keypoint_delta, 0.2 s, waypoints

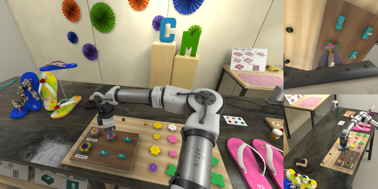R -154 491 432, 0 100 0, 35 0 -94, 17. Base. Camera 554, 0 53 85, 100 0 0

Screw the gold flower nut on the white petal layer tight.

R500500501518500517486500483 B500500500
